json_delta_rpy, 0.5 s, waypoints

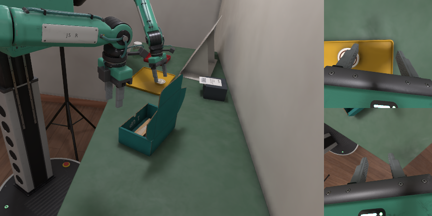R 570 -76 295, -1 0 -100, 97 -25 -1, 44. L 385 520 88, 31 0 -95, 1 -100 0, 81. Base. Camera 1031 -611 731, -40 74 -54, 84 53 11

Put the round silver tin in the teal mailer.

{"right": {"position": {"x": 0.0, "y": 0.2, "z": 0.1}}, "left": {"position": {"x": -40.8, "y": 77.9, "z": -7.7}, "rotation": {"roll": -0.1, "pitch": -0.1, "yaw": -0.4}}}
